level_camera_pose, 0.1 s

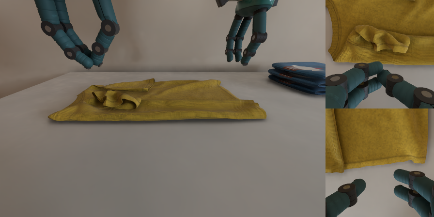R 196 43 354, 0 100 0, 1 0 100, 36, tips 0 -27 146, 12 26 147, -12 26 147. L -111 26 220, 0 99 11, 100 0 0, 0, tips 0 5 145, 12 -4 147, -12 -4 146. Base. Head 0 29. Camera 944, 0 48 88, 100 0 0
R549511339500600500501500600036t500500500i500500500m500500500 L472506305500599511600500500000t500500500i500500500m500500500 B500500500 E500500

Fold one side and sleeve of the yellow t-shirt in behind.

L472507306t500498499i500501499m500502499
